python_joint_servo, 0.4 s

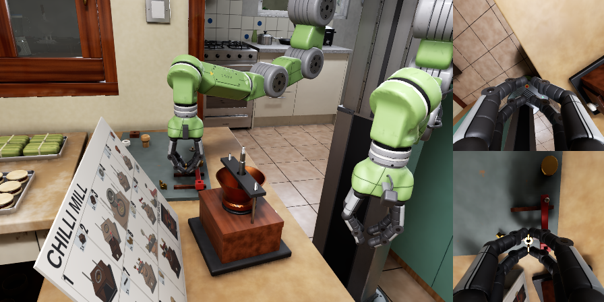R joints -6 2 62 41 131 133 -14, 556 -145 73, 0 0 -100, -88 48 0, 0, tips 18 -7 147, 18 8 147, -18 7 146, -18 -8 146. L joints 20 -25 80 61 113 156 -141, 435 328 117, 0 0 -100, 59 -81 0, 4, tips 18 10 147, 18 -10 147, -18 -10 147, -18 10 147. Torso joints 743. Base. Camera 935 569 490, -53 -74 -42, -82 57 5
right.servo_j([-0.111, 0.030, 1.085, 0.721, 2.285, 2.318, -0.239])
right.gripper.move(0.000)
right.move_thumb(0.018, -0.007, 0.147)
right.move_index(0.018, 0.008, 0.147)
right.move_middle(-0.018, 0.007, 0.146)
right.move_ring(-0.018, -0.008, 0.146)
left.servo_j([0.355, -0.440, 1.395, 1.064, 1.978, 2.719, -2.460])
left.gripper.move(0.004)
left.move_thumb(0.018, 0.010, 0.147)
left.move_index(0.018, -0.010, 0.147)
left.move_middle(-0.018, -0.010, 0.147)
left.move_ring(-0.018, 0.010, 0.147)
torso.move(0.743)
base.move(0.000, 0.000, 0.000)

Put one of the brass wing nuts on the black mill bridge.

right.servo_j([-0.280, 0.149, 1.200, 0.598, 2.127, 2.535, -0.230])
right.move_thumb(0.018, 0.003, 0.142)
right.move_index(0.018, -0.007, 0.140)
right.move_middle(-0.018, -0.005, 0.140)
right.move_ring(-0.018, 0.004, 0.140)
left.move_thumb(0.018, 0.010, 0.146)
